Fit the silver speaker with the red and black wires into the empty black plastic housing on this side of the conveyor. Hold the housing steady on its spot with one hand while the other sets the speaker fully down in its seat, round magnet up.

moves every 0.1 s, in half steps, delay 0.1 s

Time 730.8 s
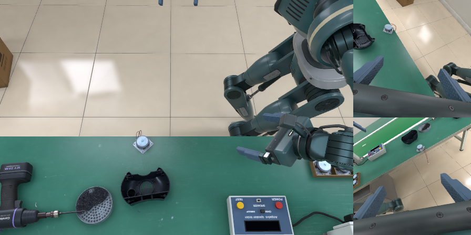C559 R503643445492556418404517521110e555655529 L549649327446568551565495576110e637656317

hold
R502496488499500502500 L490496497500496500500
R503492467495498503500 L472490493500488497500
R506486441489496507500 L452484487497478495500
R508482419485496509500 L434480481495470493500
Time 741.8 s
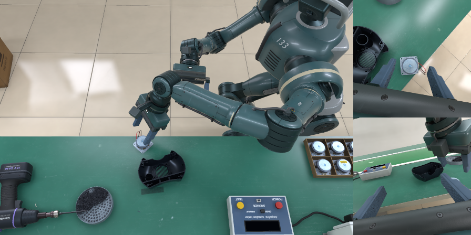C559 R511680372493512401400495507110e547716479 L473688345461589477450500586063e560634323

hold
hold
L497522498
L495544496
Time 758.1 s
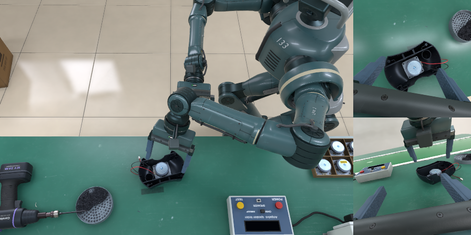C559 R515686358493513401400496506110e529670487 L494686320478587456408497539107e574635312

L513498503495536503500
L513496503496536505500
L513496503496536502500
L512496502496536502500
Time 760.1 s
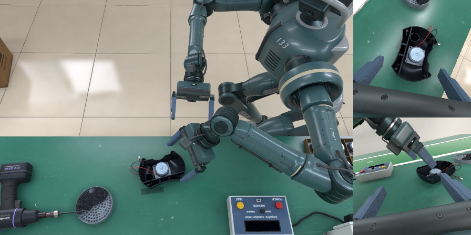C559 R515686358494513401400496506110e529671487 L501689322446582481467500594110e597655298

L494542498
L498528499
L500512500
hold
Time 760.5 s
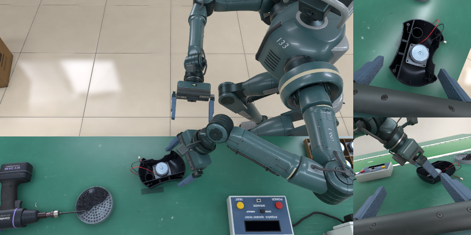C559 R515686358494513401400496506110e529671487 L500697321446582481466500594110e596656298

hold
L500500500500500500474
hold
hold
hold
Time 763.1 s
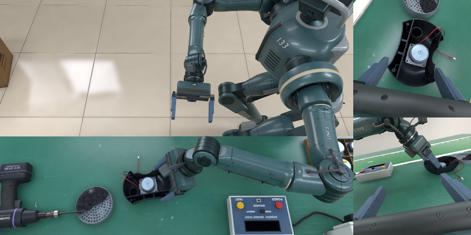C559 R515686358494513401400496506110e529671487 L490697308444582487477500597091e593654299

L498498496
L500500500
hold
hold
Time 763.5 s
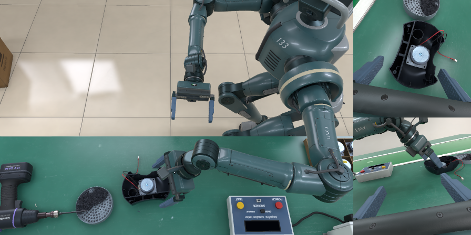C559 R515686358494513401400496506110e529671487 L489697307444582487478500598110e593654299

L500500500
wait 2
L500488500
L500474500
L500456500
L500444500
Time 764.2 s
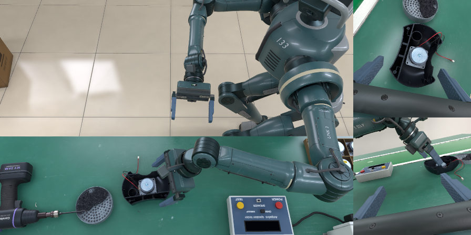C559 R515686358494513401400496506110e529671487 L489693307444582487478500598110e592653299

L502424501
L504412501
L506408502
L506412502e493472509
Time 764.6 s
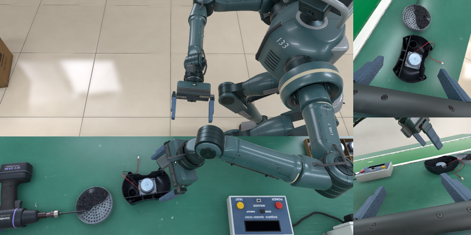C559 R515686358494513401400496506110e529671487 L490677307444582487478500598110e592649300

L504430501
L503450500
L500474500
L500490500
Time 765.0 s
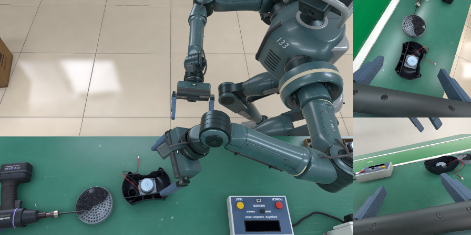C559 R515686358494513401400496506110e529671487 L490664307444582488478500598110e591643302

hold
hold
L500500500
hold
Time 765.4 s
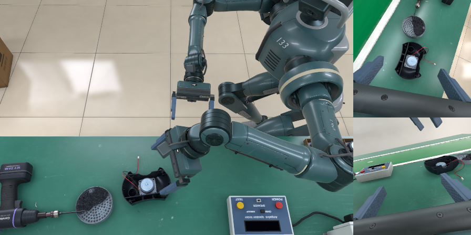C559 R515686358494513401400496506110e529671487 L490663307444582487478500597110e590642303

hold
hold
hold
hold
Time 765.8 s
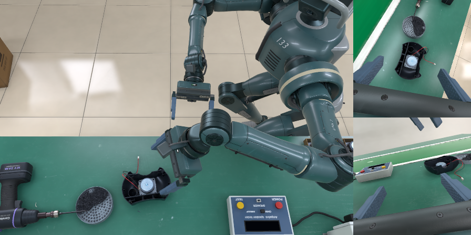C559 R515686358494513401400496506110e529671487 L490663307444582487478500597110e590642303

done
